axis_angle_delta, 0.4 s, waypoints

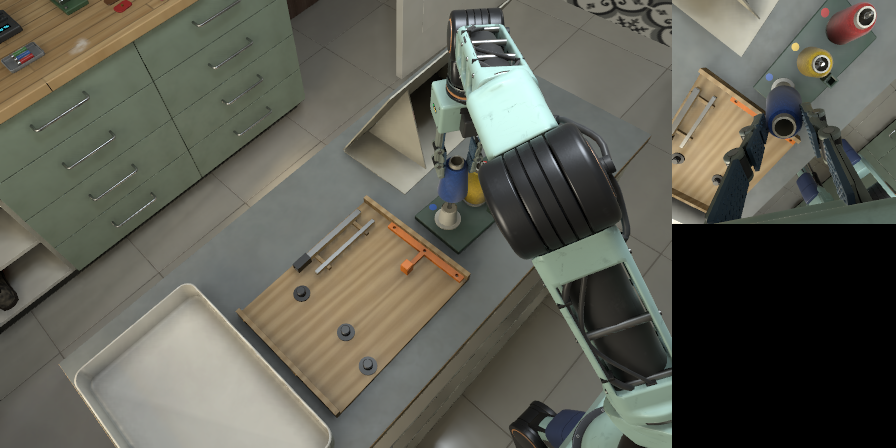R 504 -217 203, 0 -1 -100, -58 -81 1, 43. Base. Camera 176 304 968, 44 -31 -84, -69 -71 -9

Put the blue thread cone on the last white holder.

position: 0.0 0.0 -5.5; rotation: -0.53 -0.69 -0.50 0.1; gripper: 3.4
base: 0.0 0.0 0.0
